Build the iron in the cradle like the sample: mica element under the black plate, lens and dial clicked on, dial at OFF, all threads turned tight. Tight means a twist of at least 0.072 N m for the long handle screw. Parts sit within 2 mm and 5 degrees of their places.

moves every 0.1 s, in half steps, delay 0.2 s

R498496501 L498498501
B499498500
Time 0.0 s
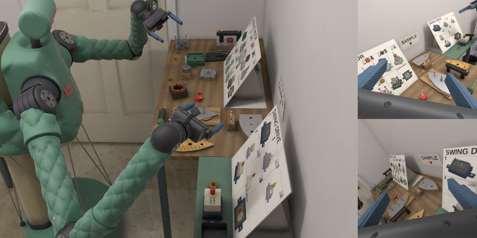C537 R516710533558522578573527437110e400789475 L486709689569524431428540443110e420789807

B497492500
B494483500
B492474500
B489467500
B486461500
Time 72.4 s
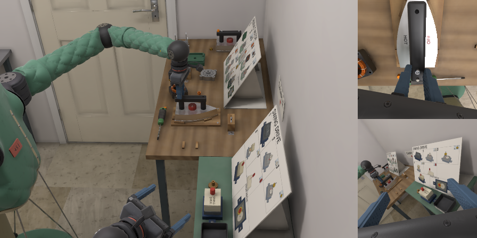C537 R487710440559522578573527437110e371789382 L492760636499600500469500405023e402724723

L528458488500504500500
L554462474500510500500
L580480460500514500500
L594498453500518500500
L603508449500524498500
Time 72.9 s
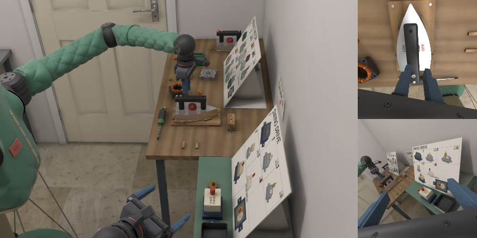C537 R487709440559522578573527437110e371789382 L501752632499600500464500407023e408722718

L603510449500524498500e580498409
L601510451499524498500e574496407
L596510454499522498500
L586514459500518498500
L572518466500512498500
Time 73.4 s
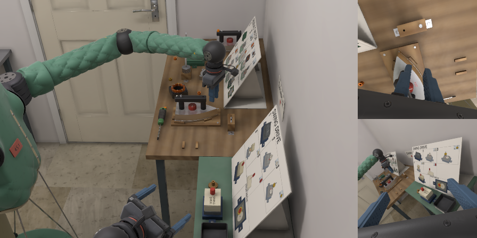C537 R487710440559522578573527437110e371789382 L529754619499600500445499416023e428720697

L548522479500508498500
L525522490
L509512496
hold
hold
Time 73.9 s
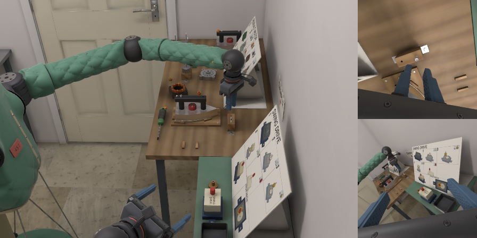C537 R487710440559522578573527437110e371789382 L544760611499600500438499421023e439721681

L498498501
L500500502
L499512504
L497528503499500498500
L497540505
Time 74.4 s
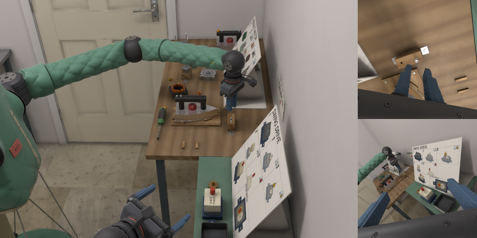C537 R487710440559522578573527437110e371789382 L544761611499600500438500421023e439722680

L497542505
L497536503
L498528501
L498518501
L498516501
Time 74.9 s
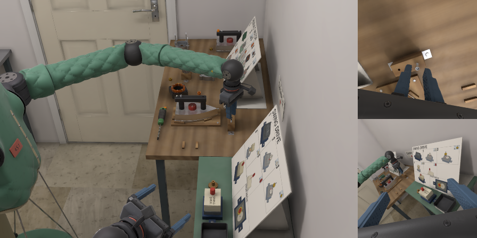C537 R487710440559522578573527437110e371789382 L544771612500600500438500421023e438727682

L498508501
hold
hold
L498496501500500498477
hold
hold
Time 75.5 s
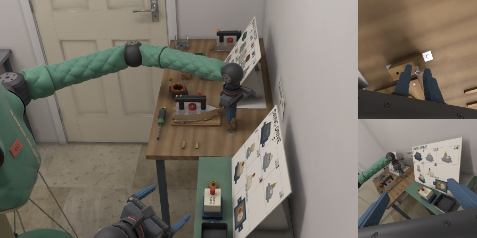C537 R487710440559522578573527437110e371789382 L544774612500600500438500421023e438729682

hold
hold
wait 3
L498482501
L498466501
L498456501
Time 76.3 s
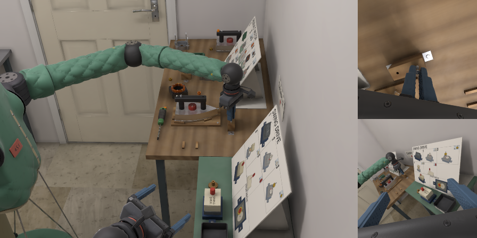C537 R487710440559522578573527437110e371789382 L544774612501600500438501421008e438729683

L498452501500502500500
L497450503500504500500
L492450506500508500500
L487448511500520502500
L484442515500530500500
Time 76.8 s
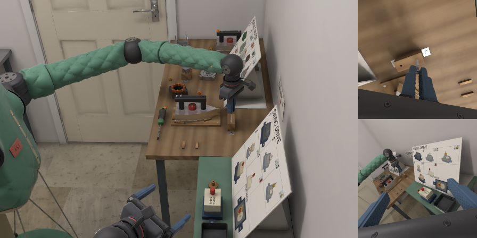C537 R487710440559522578573527437110e371789382 L544763612501600500437501422008e438724682

L479440518500542500500
L472442520500552500500
L467444525500556502500
L461446534500554502500
L448460545500544500500
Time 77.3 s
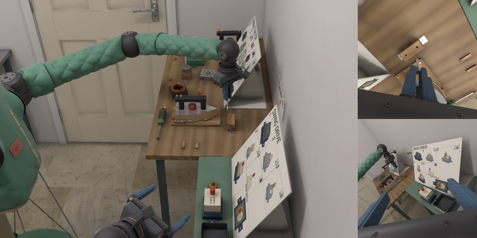C537 R487709440559522578573527437110e371789382 L539749615501600500416501446008e435717686

L433472555500530500500
L425486562498516501500
L430498557
L445504546
L467506527500500500500e483504520
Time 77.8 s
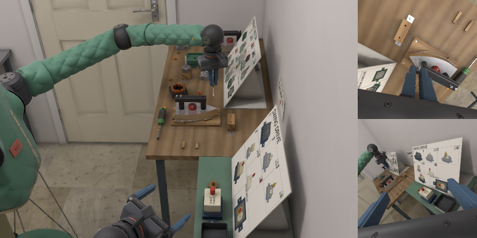C537 R487709440559522578573527437110e371789382 L524740627501600500402501479008e425715701

L483508512
L490506506
L495506505
L497506505
L497508503
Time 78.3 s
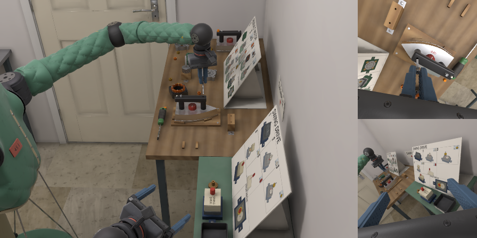C537 R487710439559522578573527437110e371789382 L516742634500600500402500480008e417717709

L498508501
hold
hold
hold
hold
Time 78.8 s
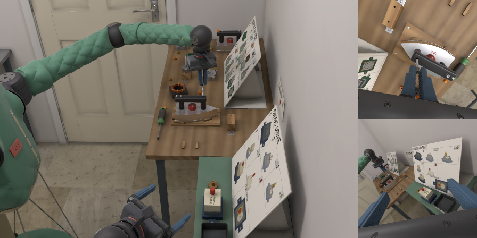C537 R487710440559522578573527437110e371789382 L516744635500600500402500480008e417718710

L500498502500500502500
L500502502
L498506501
L497510503
L497510503
L498508501
